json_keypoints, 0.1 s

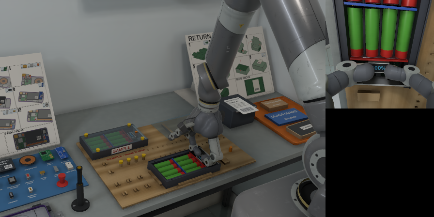R 512 -39 31, 0 0 -100, 100 3 0, 13, tips 0 -20 156, 30 125 157, 0 17 158, -30 125 157. Camera -261 594 720, 75 -47 -47, -49 -87 7
{"arm": {"points": [511.9, -39.1, 151.1, 495.5, -39.8, 31.0, 528.8, -38.7, 31.1], "thumb": [0.0, -20.0, 156.3], "index": [30.3, 124.8, 156.9], "middle": [0.0, 16.7, 158.0], "ring": [-30.3, 124.6, 156.9]}}

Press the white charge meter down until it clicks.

{"arm": {"points": [512.2, -39.1, 143.3, 502.0, -39.4, 23.3, 522.0, -38.7, 23.3], "thumb": [0.0, -11.5, 153.8], "index": [30.3, 119.8, 161.4], "middle": [0.0, 3.2, 152.6], "ring": [-30.3, 118.0, 162.5]}}
